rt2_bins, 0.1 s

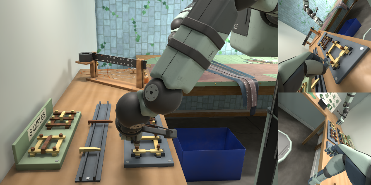R 328 -207 68, -1 0 -100, 36 93 -1, 81, tips 13 -10 103, 18 89 104, 3 90 105, -11 90 102. L 478 297 47, 11 -15 -98, -8 98 -16, 0, tips 29 -54 86, 17 -35 54, 4 -34 54, -8 -32 49. Base. Camera 440 859 399, 3 -94 -34, -100 -3 1

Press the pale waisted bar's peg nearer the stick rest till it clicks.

0 128 128 128 128 128 128 0 128 128 128 128 128 128 128 128 128 128 128 128 128 128 127 128 128 128 255 128 128 128 128 128 128 128 128 128 128 128 128 128 128 128
